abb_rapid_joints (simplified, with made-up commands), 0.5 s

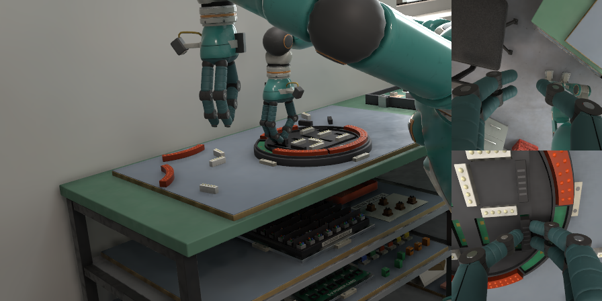R joints 115 69 -76 108 98 -85 7, 506 -162 62, 3 5 -100, 52 85 5, 7, tips 0 -13 145, 12 11 146, -12 11 146. L joints 150 95 -95 105 -66 106 -49, 450 345 239, 1 5 -100, 0 -100 -5, 24, tips 0 21 145, 12 -20 146, -12 -20 146. Torso joints 354. Base. Camera 85 1278 463, 35 -89 -27, -94 -34 -9
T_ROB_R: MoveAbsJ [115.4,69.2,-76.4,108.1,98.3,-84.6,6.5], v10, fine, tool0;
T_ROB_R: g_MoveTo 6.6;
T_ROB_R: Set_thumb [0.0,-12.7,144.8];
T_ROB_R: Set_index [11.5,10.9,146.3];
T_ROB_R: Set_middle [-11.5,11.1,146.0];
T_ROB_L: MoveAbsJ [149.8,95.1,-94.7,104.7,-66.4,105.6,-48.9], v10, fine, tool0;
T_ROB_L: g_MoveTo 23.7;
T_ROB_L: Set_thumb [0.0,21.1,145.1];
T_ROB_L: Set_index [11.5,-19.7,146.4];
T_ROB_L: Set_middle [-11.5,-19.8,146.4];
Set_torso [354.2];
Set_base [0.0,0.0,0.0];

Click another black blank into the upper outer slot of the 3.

T_ROB_R: MoveAbsJ [114.4,69.1,-76.7,108.3,97.4,-83.8,6.6], v20, fine, tool0;
T_ROB_R: g_MoveTo 0.0;
T_ROB_R: Set_thumb [0.0,1.5,138.6];
T_ROB_R: Set_index [11.5,-0.2,141.2];
T_ROB_R: Set_middle [-11.5,0.1,141.1];
T_ROB_L: MoveAbsJ [149.8,95.1,-94.7,104.7,-66.4,105.5,-48.9], v10, fine, tool0;
T_ROB_L: g_MoveTo 23.4;
T_ROB_L: Set_thumb [0.0,21.0,145.1];
T_ROB_L: Set_index [11.5,-19.9,146.4];
T_ROB_L: Set_middle [-11.5,-19.9,146.4];
Set_base [0.2,0.0,0.0];
